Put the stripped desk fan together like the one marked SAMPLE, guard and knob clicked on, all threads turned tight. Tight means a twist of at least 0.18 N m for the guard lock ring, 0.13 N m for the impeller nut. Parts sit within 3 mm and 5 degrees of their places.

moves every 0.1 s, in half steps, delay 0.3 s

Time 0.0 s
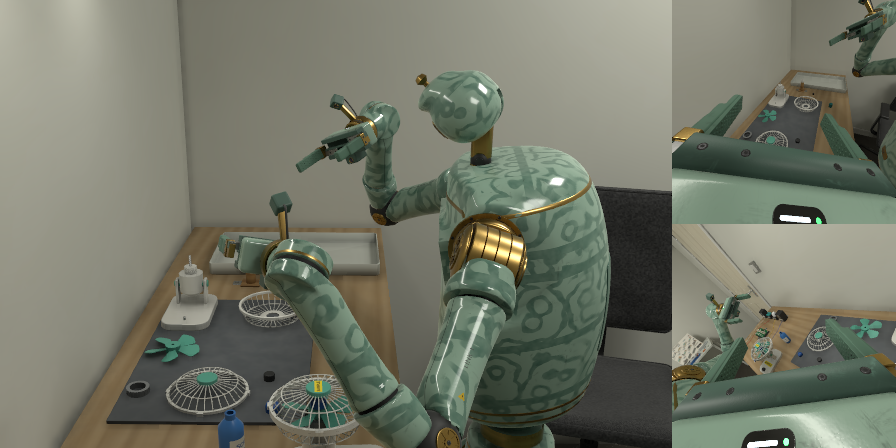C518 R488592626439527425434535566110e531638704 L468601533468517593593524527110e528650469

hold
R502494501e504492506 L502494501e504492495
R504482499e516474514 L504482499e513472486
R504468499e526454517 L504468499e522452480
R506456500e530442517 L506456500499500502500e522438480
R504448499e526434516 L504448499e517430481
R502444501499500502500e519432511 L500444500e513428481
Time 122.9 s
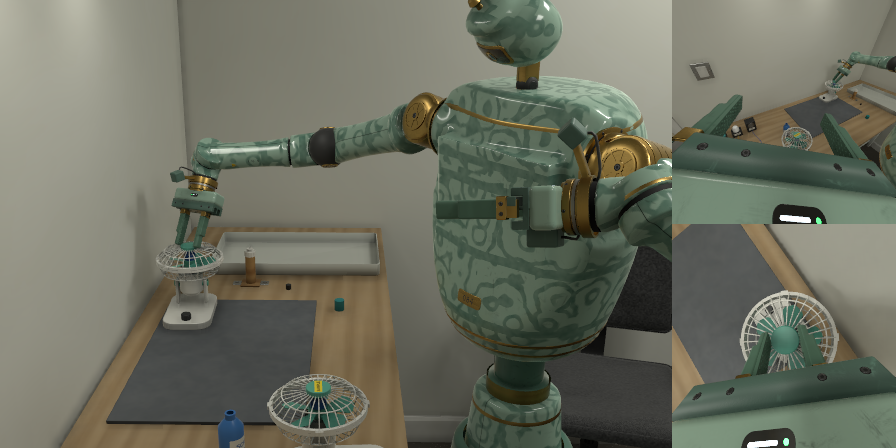C518 R412653669479585452408500539038e493597686 L534567471415516549552524582110e636601464

R499510502
R499504502
R499498502
R499496502
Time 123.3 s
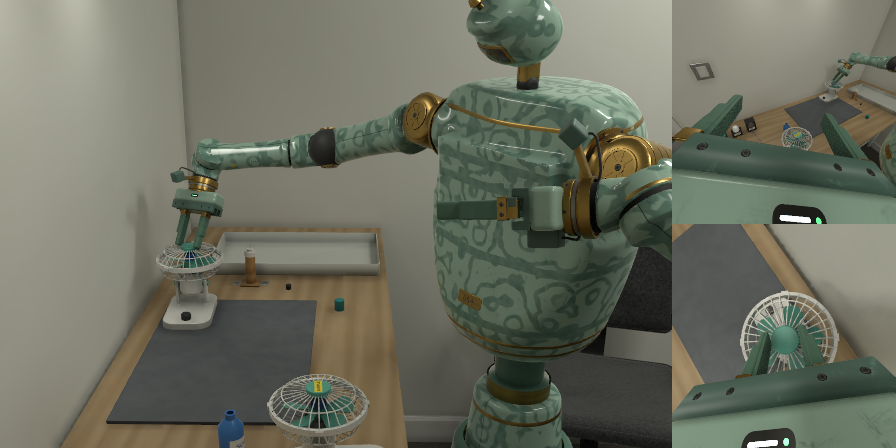C518 R412653669480585452408500539038e494597686 L534567472415516549552524582110e636602464

hold
hold
hold
R499498502500500500518
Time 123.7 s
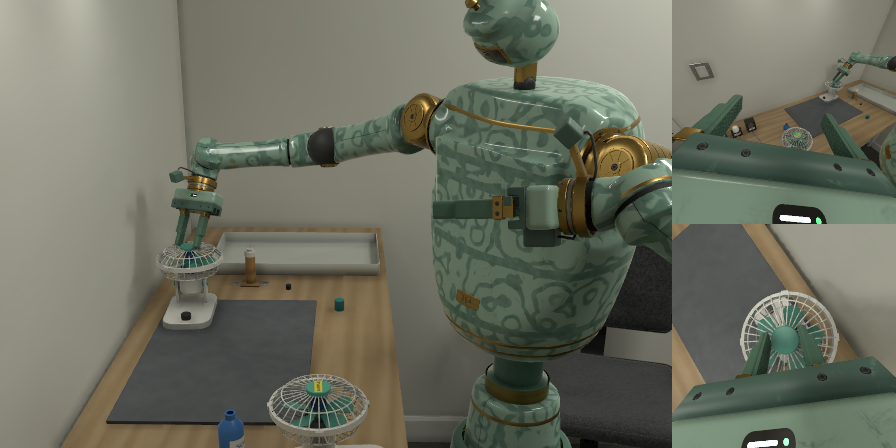C518 R412653669481586453408501539038e494596686 L533567472415517549552524582110e636601464

hold
hold
R502500501
hold
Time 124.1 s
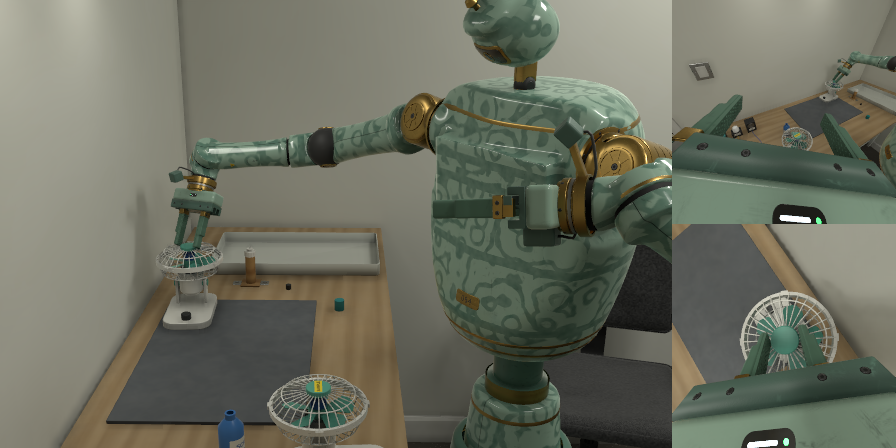C518 R412653670481586453408501539056e493596686 L534567472415517549552524582110e636601464

hold
hold
R505482504
R510464508
R519458511
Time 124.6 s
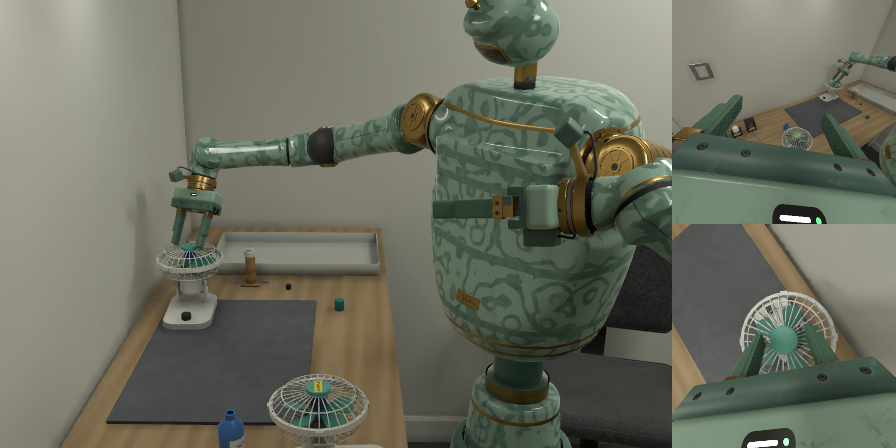C518 R412653670481586453408501539056e494596686 L534567472415517549552524582110e636601464

R526464511
R526466509
R527468507e523454531
R528468504e529474527
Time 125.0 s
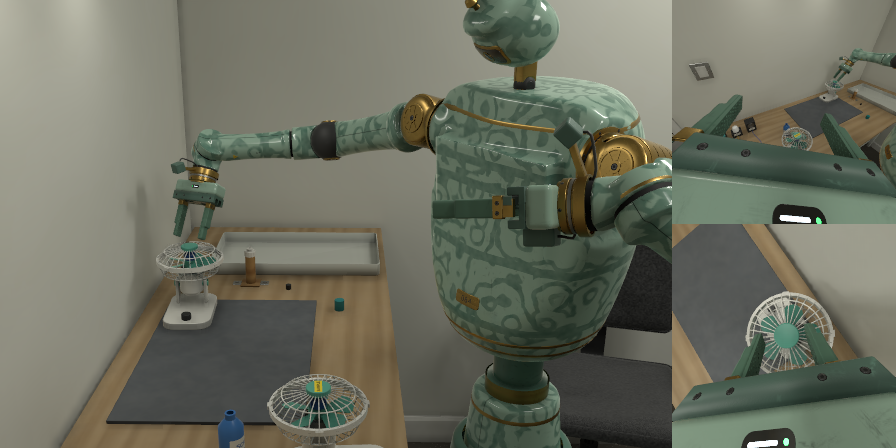C518 R414646672480586453408500539056e498590692 L534567472415517549552524582110e636601464

R533466503e530502523
R535464508
R535464514500498500500
R533464514
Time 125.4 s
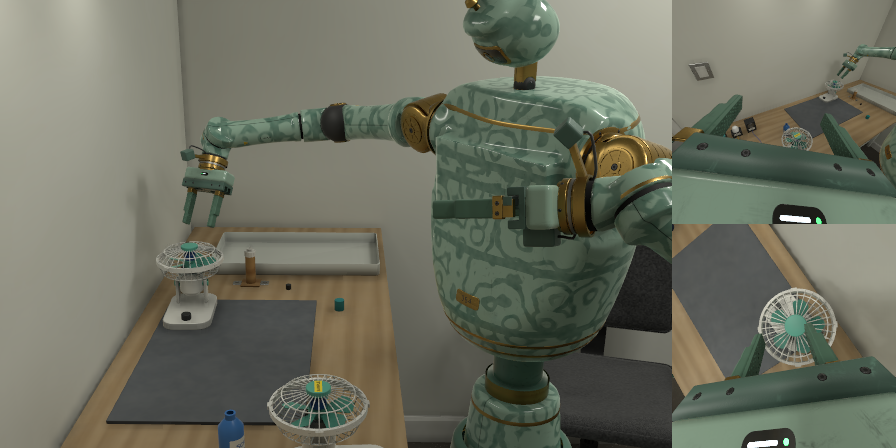C518 R420639673480586453408500540056e504584698 L533567472415517549552524582110e636601464

R530468512
R523478508
R513488505
R506494502
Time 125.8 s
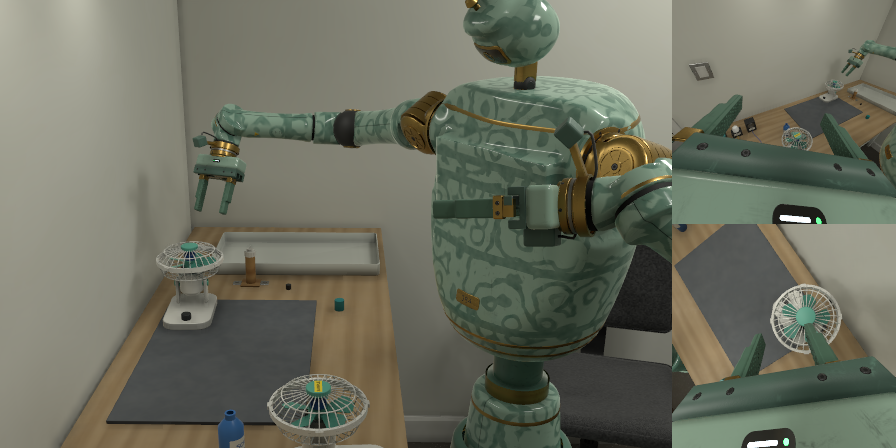C518 R427632675480586453408500539056e510590701 L534567472415517549552524582110e636601464

hold
hold
hold
hold
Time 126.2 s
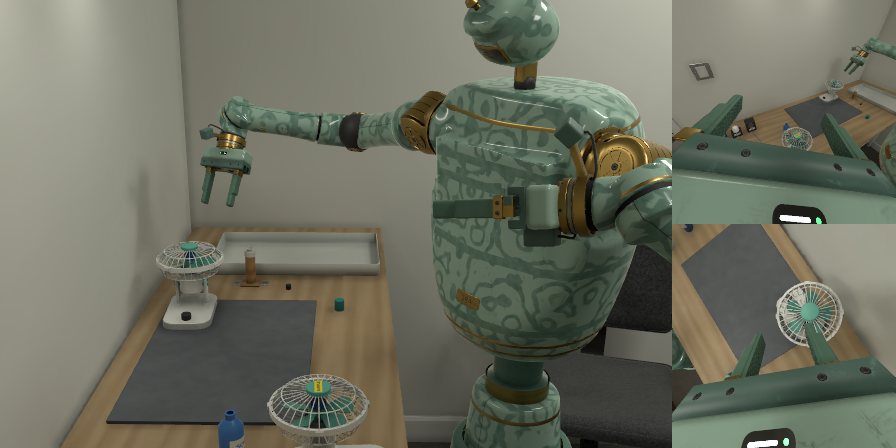C518 R430629676481586453408501539056e512591702 L534567472415517549552524582110e636601464

hold
R499498497
hold
hold
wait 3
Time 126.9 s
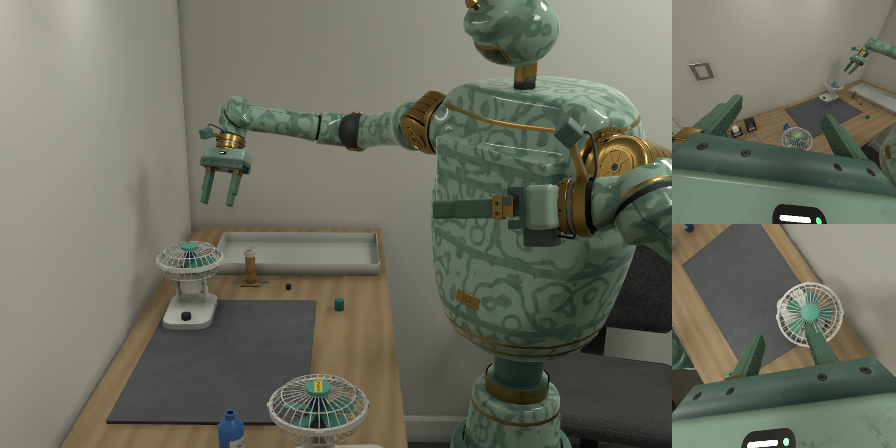C518 R429629676481586453408501539056e511590701 L534567472415517549552524582110e636601464

hold
hold
hold
hold
